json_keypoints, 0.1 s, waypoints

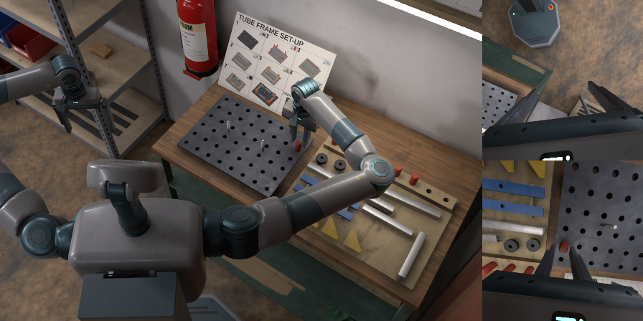R 561 -449 86, 0 0 -100, 59 81 0, 35. L 525 236 237, 0 0 -100, 0 100 0, 128. Base. Camera -490 -259 1510, 57 1 -82, -2 -100 -2
{"right": {"points": [560.4, -449.1, 205.7, 544.4, -471.4, 85.6, 577.0, -426.9, 85.7]}, "left": {"points": [524.8, 236.1, 357.3, 524.5, 310.2, 237.4, 524.6, 162.2, 237.3]}, "base": [0.0, 0.0, 0.000]}

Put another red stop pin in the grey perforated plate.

{"right": {"points": [550.1, -460.4, 231.0, 531.5, -486.5, 111.0, 569.4, -434.7, 111.0]}, "left": {"points": [524.4, 235.9, 357.6, 524.2, 309.9, 237.6, 524.3, 161.9, 237.6]}}
